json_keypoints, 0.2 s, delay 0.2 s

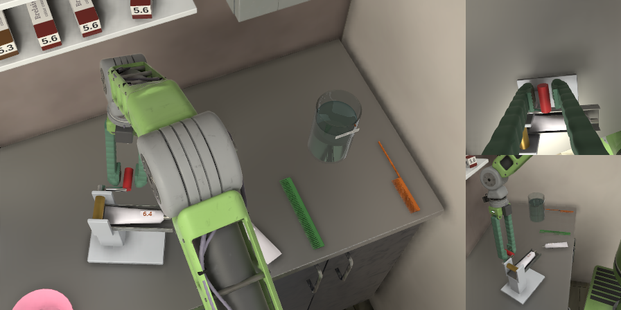R 268 -614 157, 12 6 -99, -97 20 -11, 30. Camera 174 50 1388, -10 -48 -87, -98 18 1
{"arm": {"points": [253.1, -621.9, 276.3, 292.1, -619.4, 160.2, 243.8, -609.4, 154.8]}}

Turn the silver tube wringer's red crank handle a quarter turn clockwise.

{"arm": {"points": [247.9, -623.7, 301.6, 301.4, -624.2, 187.0, 223.8, -608.1, 178.4]}}
